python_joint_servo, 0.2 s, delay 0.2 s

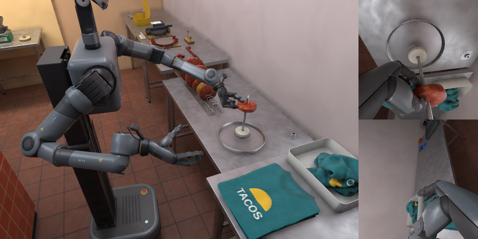R joints -56 16 39 138 -93 23 -108, 360 -426 1199, 92 39 8, 38 -82 -42, 96, tips 17 -13 122, 29 106 123, 6 107 125, -18 107 121. L joints 55 35 -66 59 -62 28 -42, 726 -21 1031, 67 -75 3, 15 17 97, 6, tips 18 -30 123, 25 -61 125, 6 -44 63, -14 -43 56. Torso joints 773. Base. Camera 225 -1040 1775, 13 78 -61, 98 -18 -2
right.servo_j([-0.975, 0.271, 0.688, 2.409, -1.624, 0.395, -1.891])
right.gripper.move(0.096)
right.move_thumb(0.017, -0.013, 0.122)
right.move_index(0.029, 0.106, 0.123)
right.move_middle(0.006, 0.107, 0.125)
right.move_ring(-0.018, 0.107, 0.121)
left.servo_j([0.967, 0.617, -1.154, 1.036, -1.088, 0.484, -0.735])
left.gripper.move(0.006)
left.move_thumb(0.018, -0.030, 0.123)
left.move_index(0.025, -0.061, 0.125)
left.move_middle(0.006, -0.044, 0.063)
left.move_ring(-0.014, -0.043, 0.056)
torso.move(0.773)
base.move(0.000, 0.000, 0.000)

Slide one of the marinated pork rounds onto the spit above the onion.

right.servo_j([-0.976, 0.269, 0.687, 2.408, -1.621, 0.395, -1.895])
left.servo_j([0.843, 0.443, -1.067, 0.816, -1.013, 0.483, -1.026])
left.gripper.move(0.000)
left.move_thumb(0.022, -0.046, 0.118)
left.move_index(0.024, -0.044, 0.118)
left.move_middle(0.006, -0.045, 0.063)
left.move_ring(-0.013, -0.043, 0.056)
